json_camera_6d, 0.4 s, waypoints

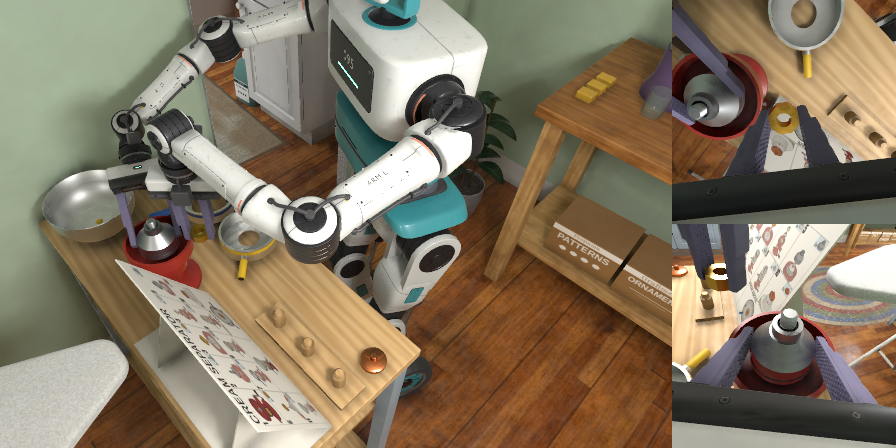R -388 26 1093, 30 94 -16, -93 25 -25, 81. L -281 16 1043, -2 66 75, 100 0 2, 37. Base. Camera 1001, 3 -67 -74
{"right": {"position": [-0.388, 0.026, 1.093], "rotation": [0.198, -0.226, -0.954, -0.934, 0.251, -0.253], "gripper": 0.081}, "left": {"position": [-0.281, 0.016, 1.043], "rotation": [-0.012, -0.749, 0.662, 1.000, 0.002, 0.020], "gripper": 0.037}, "base": [0.000, 0.000, 0.000]}

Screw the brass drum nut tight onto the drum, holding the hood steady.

{"right": {"position": [-0.388, 0.026, 1.093], "rotation": [0.198, -0.226, -0.954, -0.934, 0.251, -0.254], "gripper": 0.071}, "left": {"position": [-0.365, -0.021, 1.031], "rotation": [-0.287, -0.718, 0.634, 0.957, -0.198, 0.210], "gripper": 0.000}, "base": [0.000, 0.000, 0.000]}
